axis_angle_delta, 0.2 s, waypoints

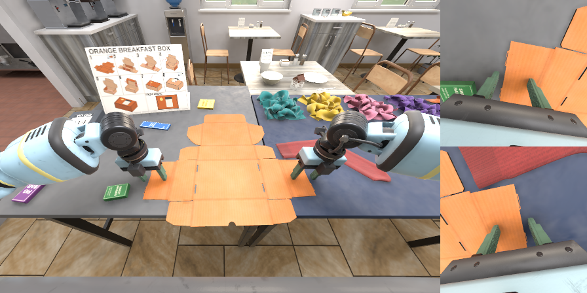R 473 -286 15, 0 7 -100, 2 -100 -7, 60. L 468 225 14, 0 -6 -100, 1 -100 6, 60. Base. Head 0 48. Camera 209 0 455, 67 0 -74, 0 -100 0

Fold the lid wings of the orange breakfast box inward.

right position: 0.1 0.7 -0.2; rotation: -0.12 -0.80 -0.59 0.5; gripper: 6.0
left position: 0.0 -0.7 -0.2; rotation: -0.65 0.76 -0.07 0.4; gripper: 6.0
base: 0.0 0.0 0.0
head: 0.1 -0.1
